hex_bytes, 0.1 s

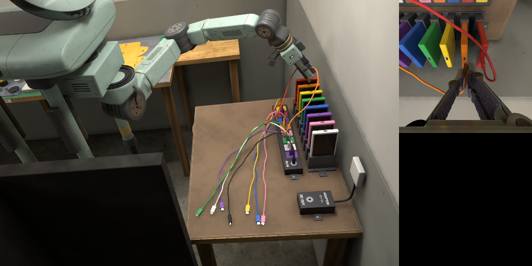R 292 690 1035, 57 82 -2, 4 0 100, 6. Base. Camera 1665, -10 66 75, 99 15 0

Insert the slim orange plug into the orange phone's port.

8137F4811800800800FFF800800800
